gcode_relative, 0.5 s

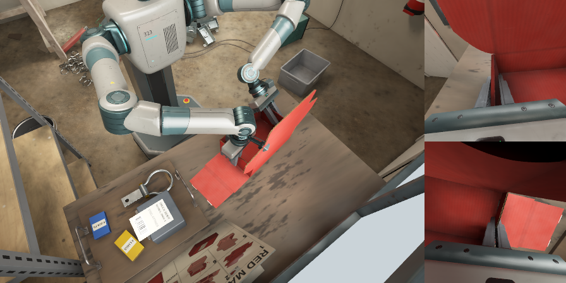R 702 -83 18, 1 0 -100, 15 -99 0, 3. L 714 167 35, 78 11 -62, 15 -99 0, 18. Base. Camera 940 -400 811, -39 33 -86, 64 77 0

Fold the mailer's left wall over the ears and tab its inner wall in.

T1 G91 G1 X0.2 Y0.0 Z-0.4 A0.0 B0.0 C0.0 S0.0
T2 G91 G1 X0.7 Y1.6 Z0.1 A0.3 B0.1 C0.1 S0.3
M100 (base) -0.3 0.1 0.0
